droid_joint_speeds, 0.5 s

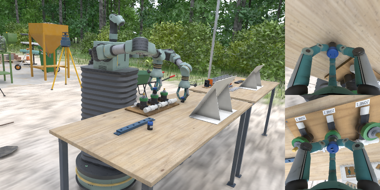R joints 104 21 -106 113 -107 90 -150, 412 -51 139, -4 -1 -100, 84 54 -4, 24, tips 0 -20 145, 18 10 145, -17 10 145. L joints 91 32 -110 80 -110 83 -14, 569 214 35, 0 0 -100, 80 -60 0, 25, tips 0 20 146, 17 -10 146, -19 -11 146. Torso joints 348. Base. Camera 922 -1572 484, -36 90 -24, 92 38 6

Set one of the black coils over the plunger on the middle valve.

[-0.16, 0.07, 0.21, 0.06, -0.21, 0.18, 2.10, 0.93, 0.000, 0.000, 0.000, 0.000, 0.000, 0.000, 0.000, 0.000, 0.000, 0.00, 0.00, 0.00, 0.00, 0.00, 0.00, 0.00, 0.93, 0.000, 0.000, 0.000, 0.003, 0.000, 0.002, -0.004, 0.000, 0.002, -0.001, 0.000, 0.000, 0.000]
